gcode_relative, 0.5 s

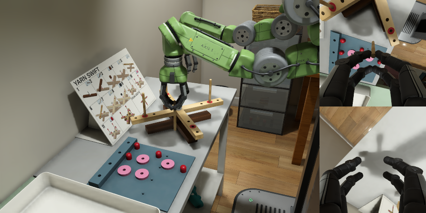R 556 -332 110, 0 0 -100, -72 70 0, 45, tips 19 -30 147, 18 30 147, -18 30 146, -18 -30 146. L 441 223 210, 1 1 -100, -97 -24 -1, 5, tips 19 11 146, 18 -10 146, -18 -6 146, -18 5 146. Base. Camera 143 1050 703, 34 -80 -49, -93 -36 -5

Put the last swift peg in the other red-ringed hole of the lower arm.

T1 G91 G1 X0.0 Y0.0 Z0.0 A0.0 B0.0 C0.0 S44.8
T2 G91 G1 X-44.1 Y-55.7 Z7.2 A0.1 B0.0 C-5.0 S0.0
